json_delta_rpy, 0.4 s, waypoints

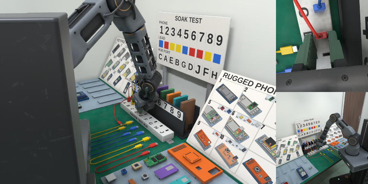R 397 -326 854, 51 8 -86, 36 -92 13, 23. Base. Camera -461 -154 1307, 90 -16 -39, -18 -98 0

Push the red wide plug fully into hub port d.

{"arm": {"position": {"x": 13.0, "y": 6.2, "z": 19.2}, "rotation": {"roll": -3.9, "pitch": -1.8, "yaw": 0.1}}, "base": {"forward": 0.1, "left": 0.0, "turn_left": 0.0}}
